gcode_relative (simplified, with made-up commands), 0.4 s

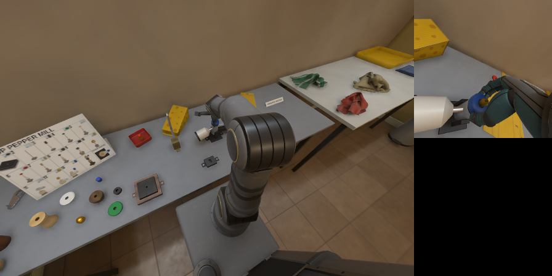R 450 -139 122, 0 2 -100, 77 -63 -2, 36, tips 12 16 105, 20 65 105, 5 64 105. Base. Head -26 52. Camera 7 125 638, 56 -27 -79, -44 -90 0

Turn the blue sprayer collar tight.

G91 G1 X0.3 Y-0.7 Z0.5 A-0.3 B-0.3 C-45.0 S20.8
